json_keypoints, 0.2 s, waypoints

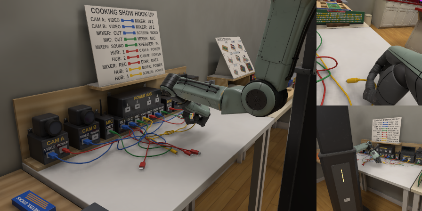R 103 -450 37, -9 -42 -90, -98 22 0, 0, tips 22 49 128, 26 61 129, 8 54 76, -14 52 67. Base. Camera 624 500 426, -33 -90 -27, -94 35 -1
{"arm": {"points": [114.1, -400.5, 145.2, 112.7, -452.7, 36.7, 93.2, -448.3, 36.6], "thumb": [22.2, 49.3, 127.9], "index": [25.6, 61.0, 129.3], "middle": [8.2, 54.0, 75.7], "ring": [-13.6, 51.6, 67.4]}, "base": [0.0, 0.0, 0.000]}

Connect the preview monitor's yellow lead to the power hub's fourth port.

{"arm": {"points": [110.2, -383.2, 133.2, 107.4, -435.0, 24.5, 88.0, -430.2, 24.5], "thumb": [26.8, 71.5, 113.1], "index": [30.3, 40.6, 114.9], "middle": [8.2, 54.5, 76.1], "ring": [-13.6, 51.7, 67.3]}}
